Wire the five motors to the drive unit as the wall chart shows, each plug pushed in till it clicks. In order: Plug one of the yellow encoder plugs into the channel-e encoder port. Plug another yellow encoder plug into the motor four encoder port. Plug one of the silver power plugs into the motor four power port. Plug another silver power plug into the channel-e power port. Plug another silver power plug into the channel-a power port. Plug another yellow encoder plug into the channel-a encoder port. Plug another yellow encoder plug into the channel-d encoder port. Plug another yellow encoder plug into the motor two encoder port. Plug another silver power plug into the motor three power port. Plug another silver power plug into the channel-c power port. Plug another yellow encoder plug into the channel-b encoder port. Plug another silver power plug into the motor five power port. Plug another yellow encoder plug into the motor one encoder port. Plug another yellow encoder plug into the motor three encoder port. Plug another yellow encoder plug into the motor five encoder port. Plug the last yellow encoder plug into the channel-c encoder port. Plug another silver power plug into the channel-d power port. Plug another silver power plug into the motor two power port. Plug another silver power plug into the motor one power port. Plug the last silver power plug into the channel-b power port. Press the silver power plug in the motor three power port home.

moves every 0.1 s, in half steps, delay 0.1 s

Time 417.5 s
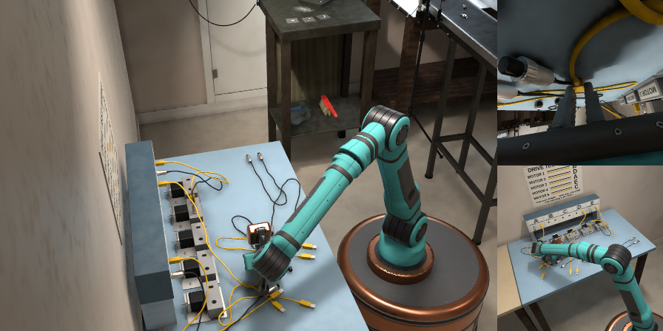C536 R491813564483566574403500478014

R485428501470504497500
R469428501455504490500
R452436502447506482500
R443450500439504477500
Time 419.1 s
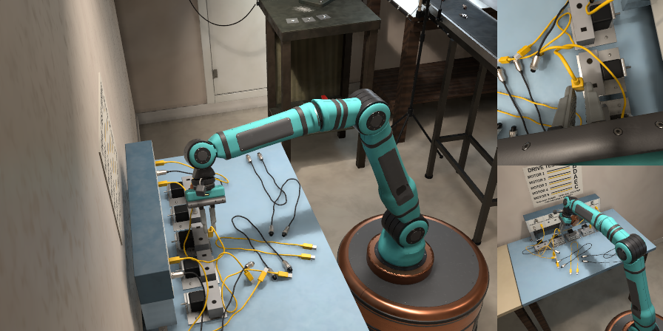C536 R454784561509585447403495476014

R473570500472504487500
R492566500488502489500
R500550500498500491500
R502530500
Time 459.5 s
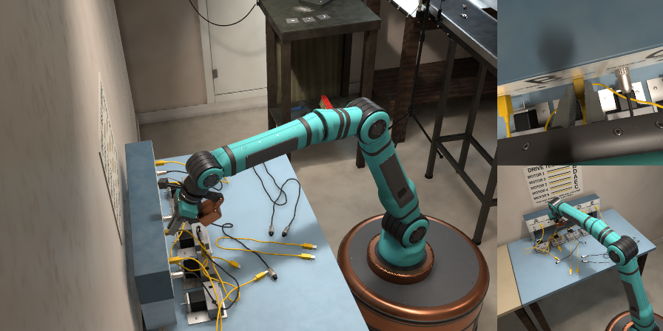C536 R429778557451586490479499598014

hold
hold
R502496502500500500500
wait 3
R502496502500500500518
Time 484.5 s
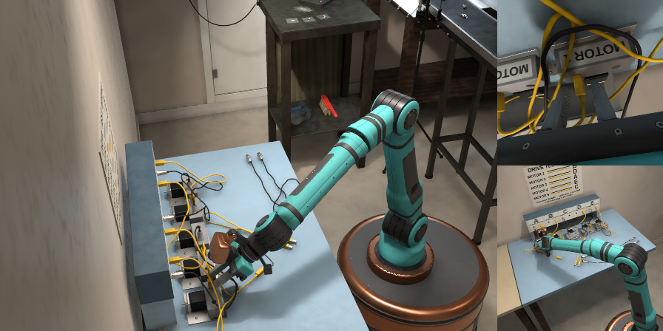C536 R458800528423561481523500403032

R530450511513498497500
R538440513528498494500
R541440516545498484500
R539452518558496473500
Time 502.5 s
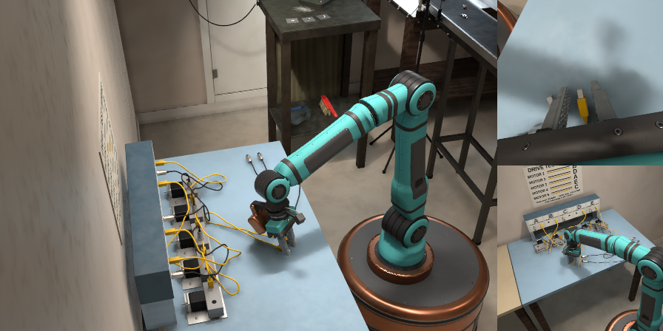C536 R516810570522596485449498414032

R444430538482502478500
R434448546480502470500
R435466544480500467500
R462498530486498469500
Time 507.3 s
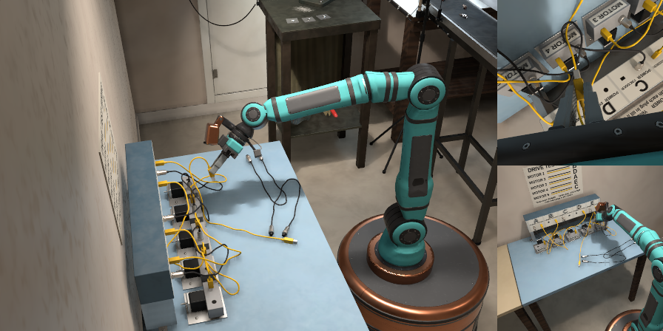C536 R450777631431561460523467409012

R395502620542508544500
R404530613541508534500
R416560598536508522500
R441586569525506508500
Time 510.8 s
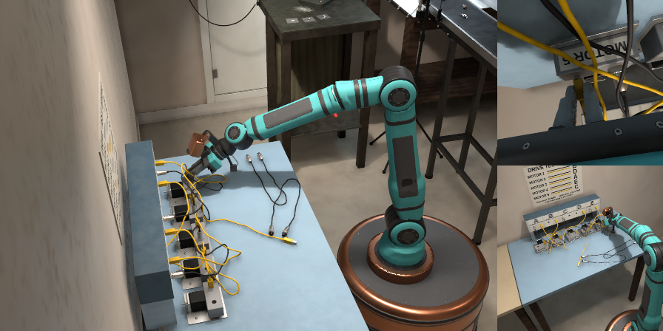C536 R429801654419555480523499403012

R502524499501500496500
R502522499
R502526499
R500530498
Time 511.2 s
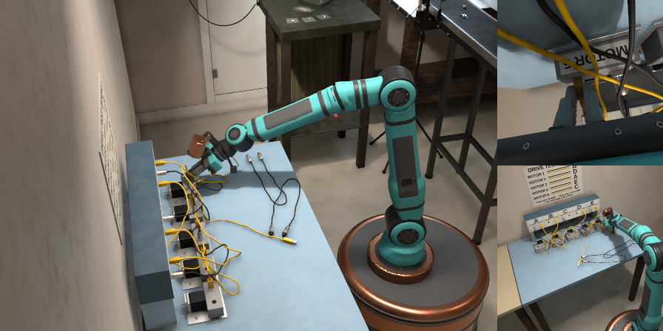C536 R429802654418554481523500403012

R500498498500500498500
hold
hold
hold
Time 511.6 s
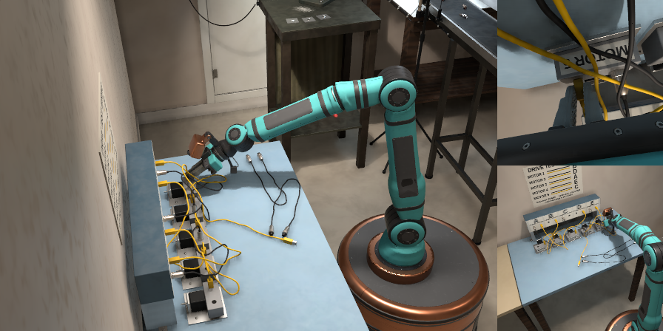C536 R429802654419555481522500403012

hold
hold
R502496498
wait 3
R502496498500500500520
hold
hold
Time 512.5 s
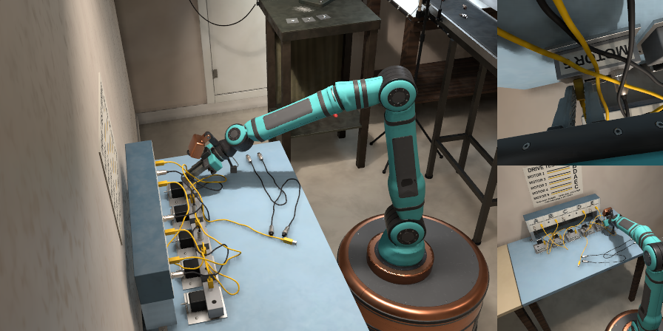C536 R429802654419555481522500403032

hold
hold
R508490500500500498500
R516478502
R538454496496500501500
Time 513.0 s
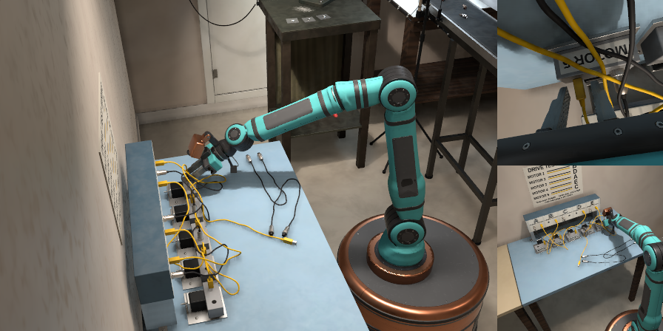C536 R429801654419555481522499403032

R560432489491498502500
R585430462479496493500
R600444433470492481500
R603468405459492466500
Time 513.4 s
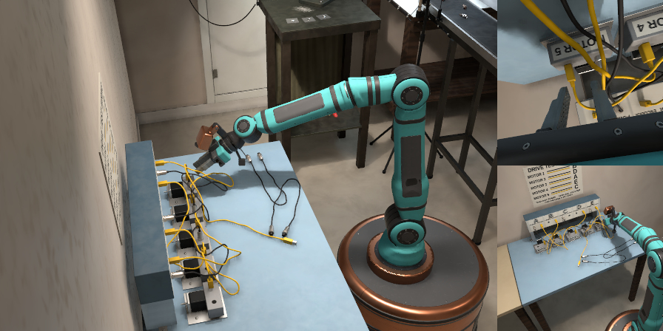C536 R439792652420555476524493403032

R601486393456490454500
R598498393457492443500
R595502394458494438500
R591504401464498431500
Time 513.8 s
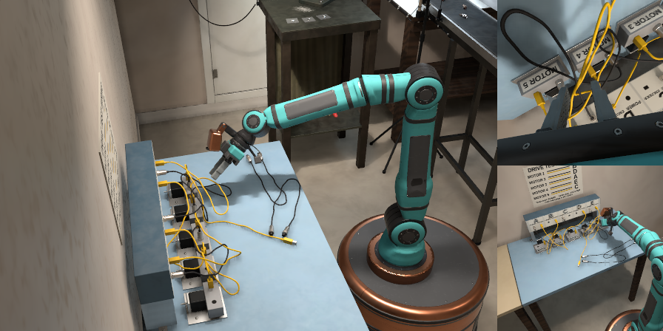C536 R455790635437565459522464409032

R590504404469500429500
R589504409478502425500
R587502411484502423500
R586502414494504421500
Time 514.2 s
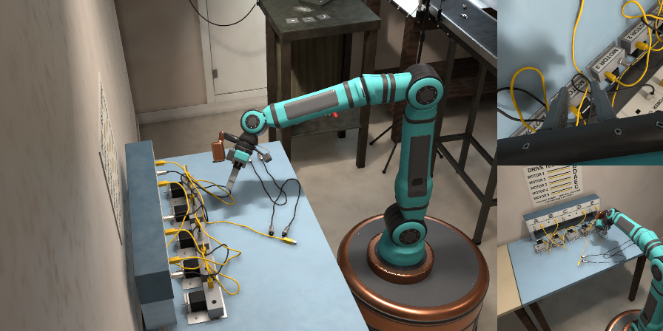C536 R469791619465577447503444417032

R585504415499504422500
R587504418507504423500
R587506418513504425500
R590508416523504426500
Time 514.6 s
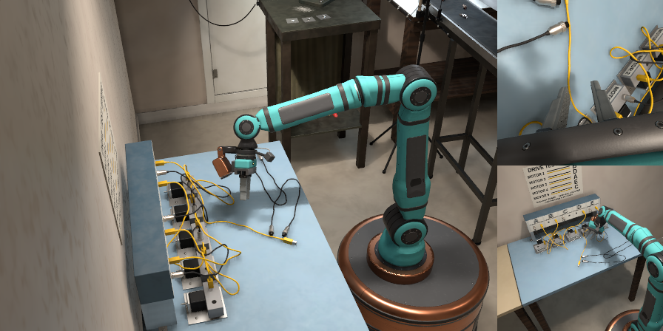C536 R483792606498585448477449417032

R590512415528502430500
R592522416533500434500
R592534420535498438500
R582548435533496446500
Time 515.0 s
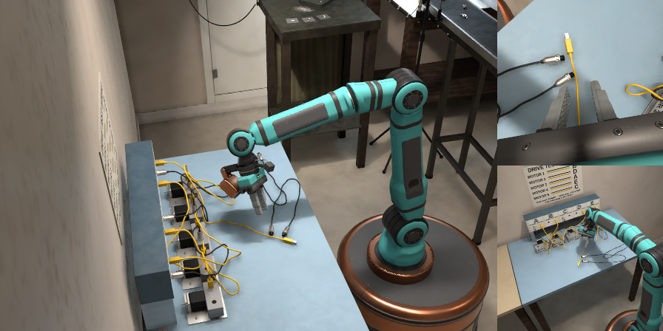C536 R498794592531587461460475412032

R569556450528496456500
R550552470519496469500
R534542482509496482500
R518526492
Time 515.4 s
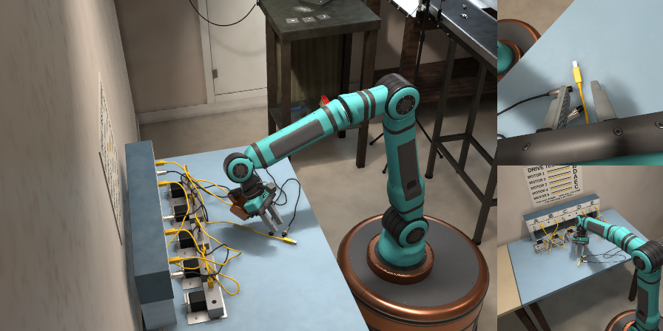C536 R508803585552582475458498409032

R507512497500498496500
hold
hold
hold
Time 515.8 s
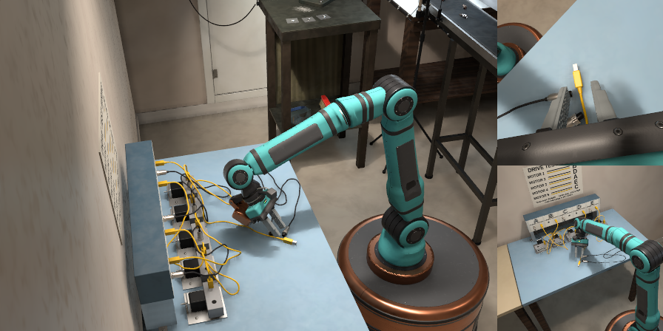C536 R510806584554580476459500409032

R503496501
hold
hold
R502498504
R502498504
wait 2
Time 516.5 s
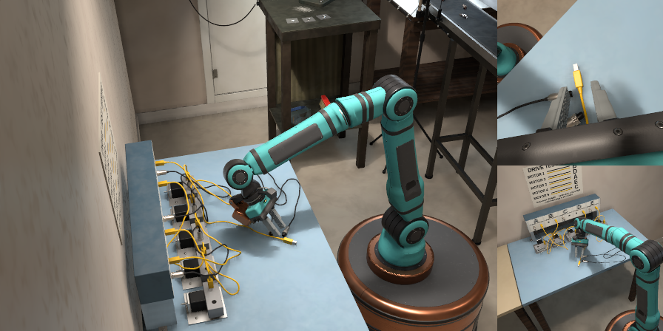C536 R510805584554580476459500409032

R503498503501506502495
R503500503501510502500
R505502502501512502500
R507506501501512502500
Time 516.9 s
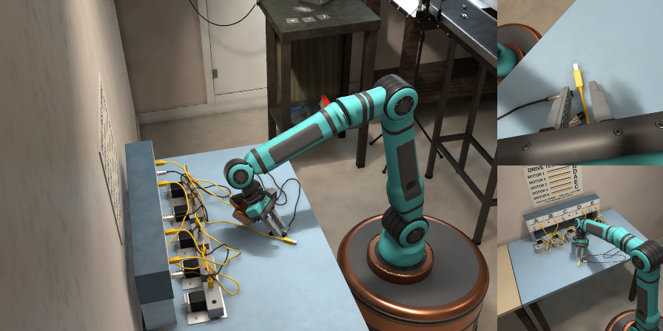C536 R510806584553581474456500410027

R509512500501510502500
R512516498
R517524493
R521532488
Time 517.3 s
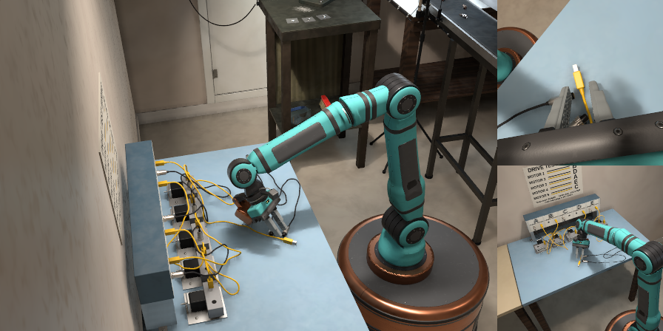C536 R511807584551581472452500412027

R524534489
R522528490
R517518493
R511510496500500500473
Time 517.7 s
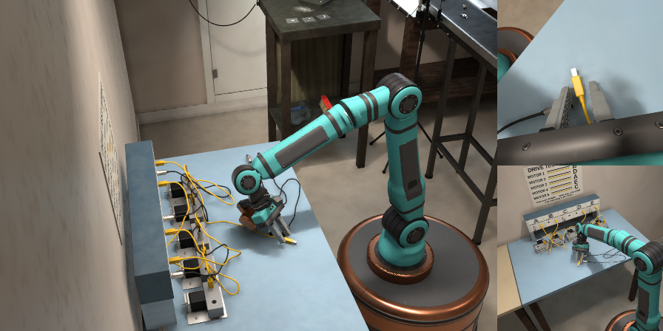C536 R514813582551581472452500412027

R505504497
hold
hold
hold
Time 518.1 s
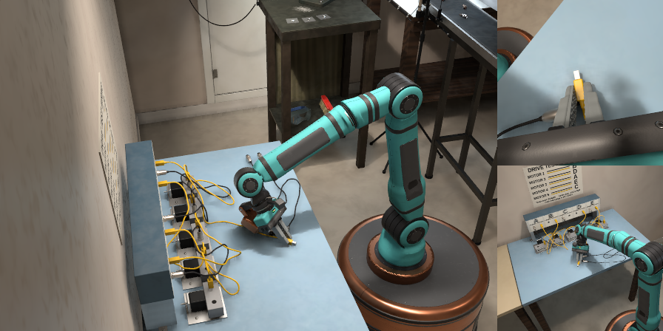C536 R516814582551581472452500412012

hold
hold
hold
hold
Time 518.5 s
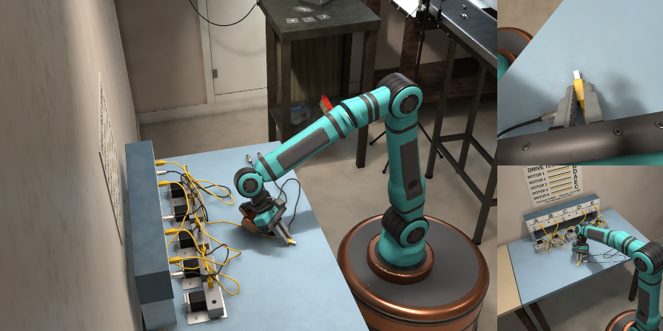C536 R516814582551581472452500412012

R500486500497500504500
R498472501498498508500
R489450501495486519500
R478436505496472530500
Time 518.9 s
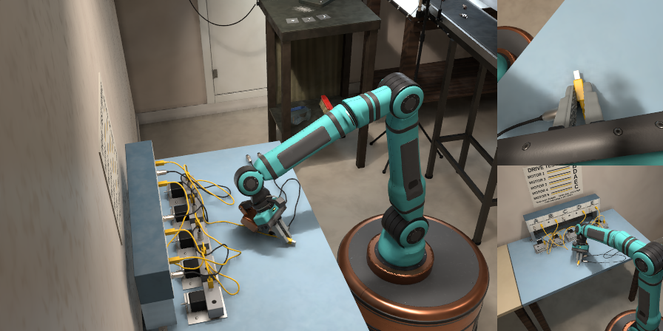C536 R515811582548583472453497412012

R463436506496454539500
R452446507498442543500
R445460507501432540500
R444470508505428538500
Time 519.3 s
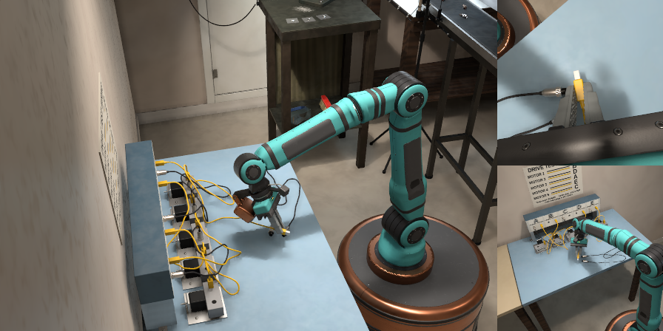C536 R508802582536592482482488402012

R443476508508426535500
R445480510510424531500
R448480510513424529500
R450480510516424525500
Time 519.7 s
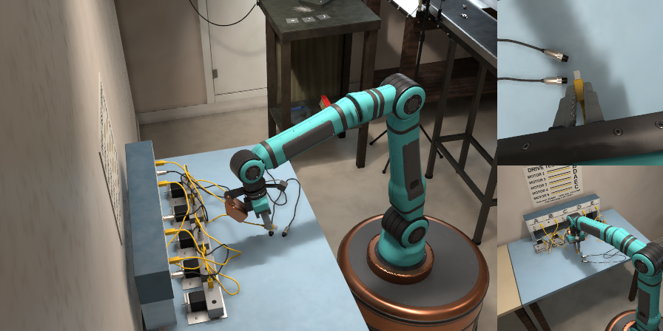C536 R500799584524597497521492403012

R452480510519422522500
R453480510522422520500
R454482510523422517500
R456480508527422514500
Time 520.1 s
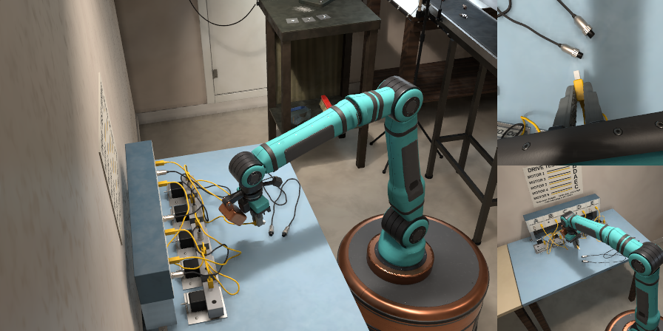C536 R491796585509598515561507421012

R455480509529424509500
R456480508531424507500
R456480508534426505500
R457480509536426502500
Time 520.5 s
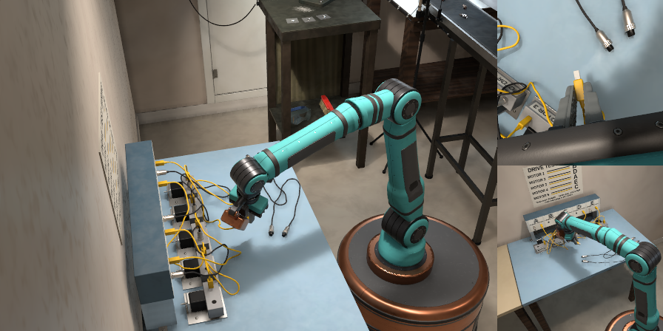C536 R484793586493595531587520456012

R457480508539428499500
R457478509543428496500
R457478508546430494500
R458476508548432491500
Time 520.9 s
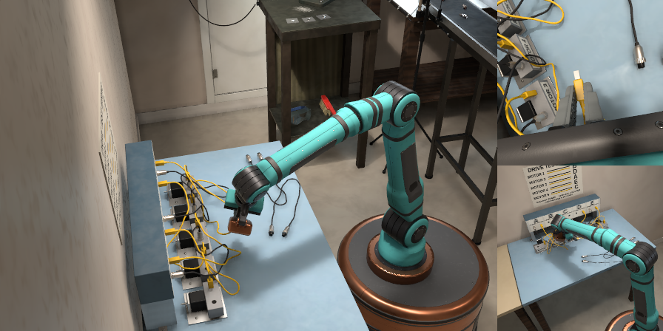C536 R476791587478586545597524500012

R459476508549434489500
R458478507551438487500
R459478507552440486500
R459478505556442484500
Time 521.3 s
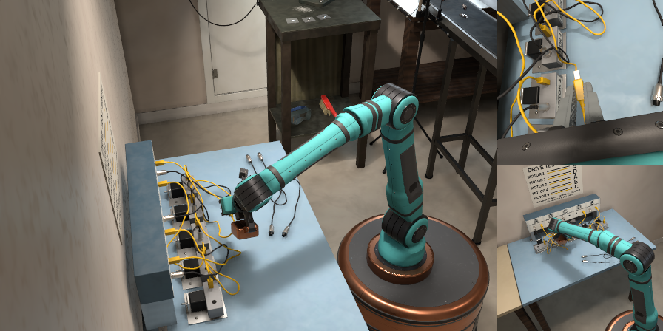C536 R469787588464574557590512541012

R459476506556444482500
R459474505559446480500
R456472505561448478500
R456472505564452478500
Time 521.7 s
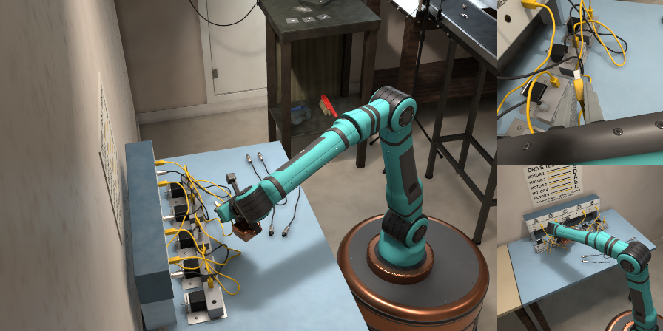C536 R462784589452559565573485567012

R456474505565454477500
R457474503565458477500
R456474502567460474500
R455472503568464475500
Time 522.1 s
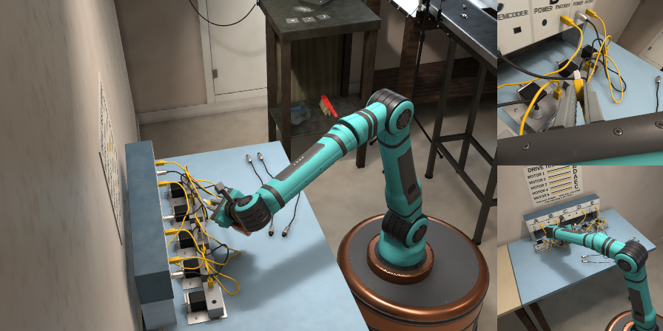C536 R454779589440539570547446570012

R452470503572466474500
R450470502573470474500
R445470501573474475500
R442472502574476474500
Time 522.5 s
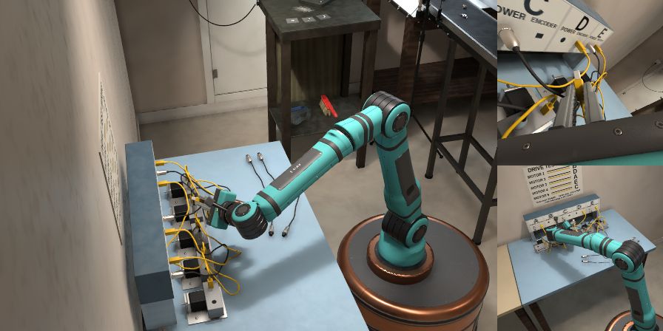C536 R447775589433523570527419552012

R436480499574480473500
R432494498573484472500
R435514494562488476500
R439526495548492480500
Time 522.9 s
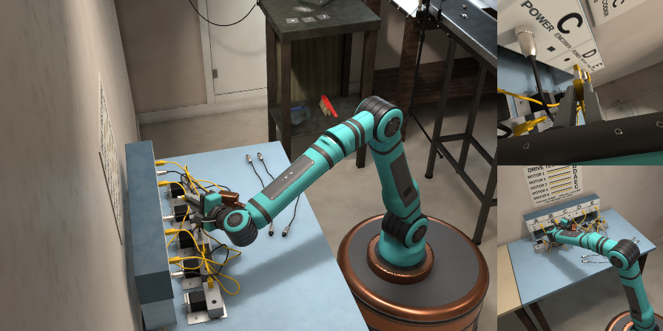C536 R436773589427505568508402516012

R453532494530496488500
R468526496
R482518499506500497500
hold
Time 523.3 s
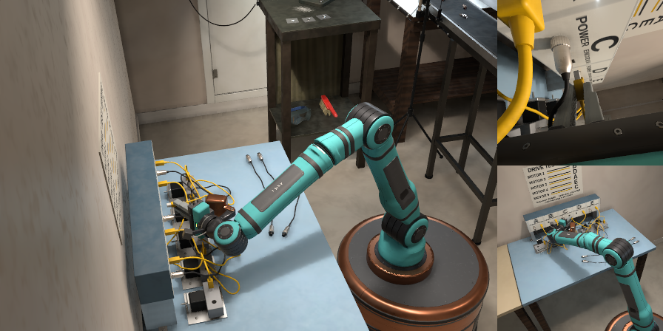C536 R429778587425499567501400499012

hold
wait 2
R496500502500500502500
R492500501
R488500500
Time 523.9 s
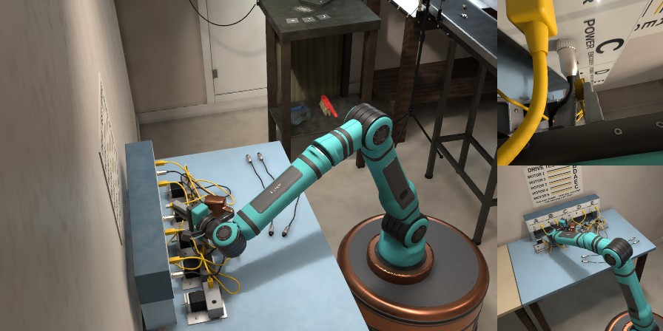C536 R428779587425499567500400499012

R487498501
R485498501
R485496501
R486496499
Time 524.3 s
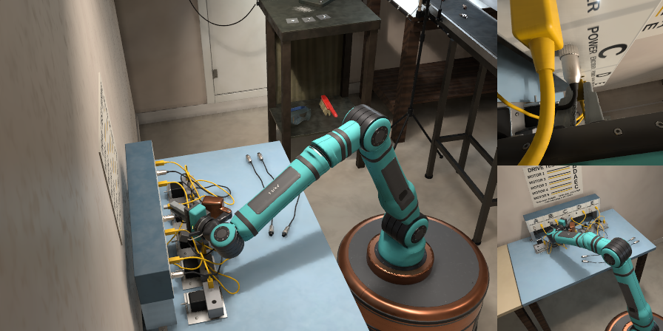C536 R426779587425499566500400499012

R486496500
R484496499
R482496500
R476496498
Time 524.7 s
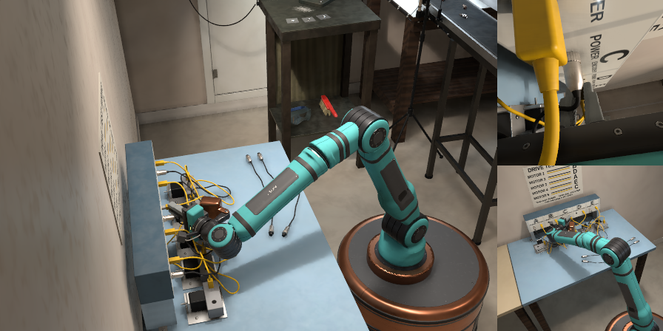C536 R425779587426499567500400498012

R500498504
hold
R500498504
hold
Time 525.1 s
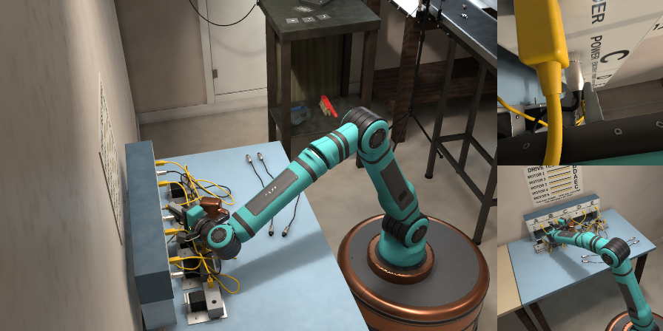C536 R425779587426499567500400498012

hold
hold
R501494504
R505494507499500504500
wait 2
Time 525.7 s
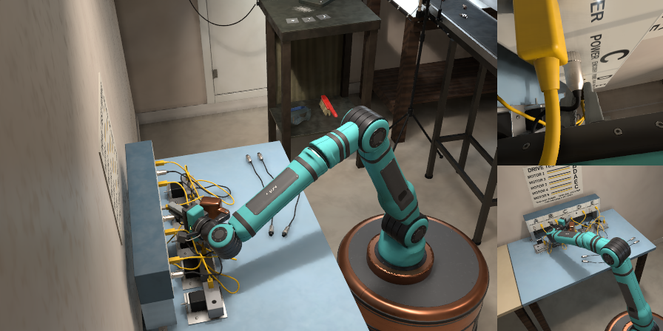C536 R425779587425499566500400499012

R502494504499502501500
R501496504
hold
hold
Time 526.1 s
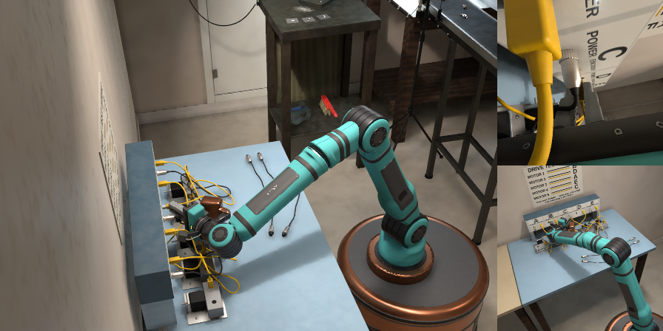C536 R425779587426499567501400499012

R499496503
R496496502
R492496501
R489496501
R487496501
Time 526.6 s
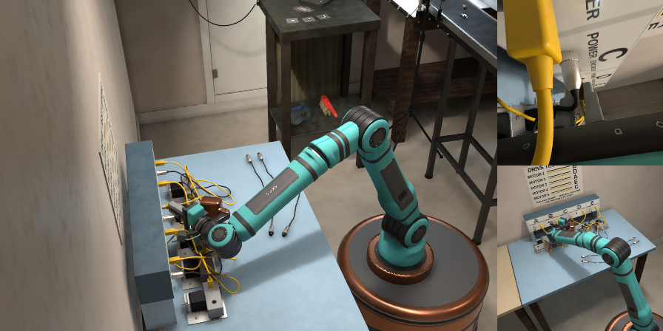C536 R425779587426499567501400499012

R486496500
R483498500
R480498500
R479498499
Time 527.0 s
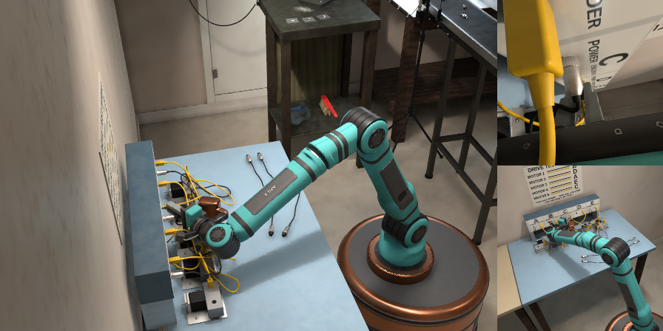C536 R423779587426499567501400499012

R479498499
R476498499
R501498504500500500500
hold
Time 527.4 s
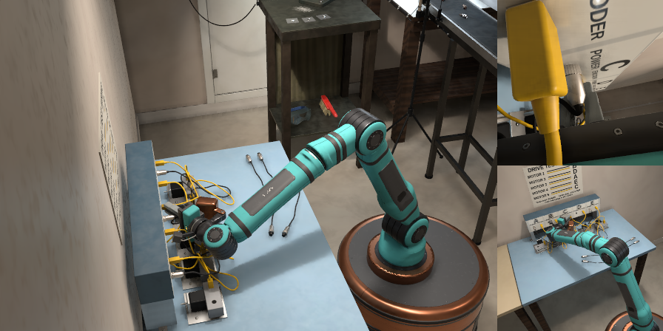C536 R422779586426498567501400499012

hold
hold
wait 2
R501498504499502501500
R497498503
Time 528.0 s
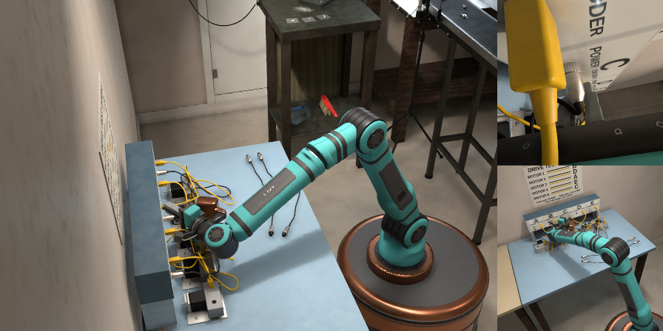C536 R422779586425499566501400499012

R494498502
R491498501
R487498500
R484498499
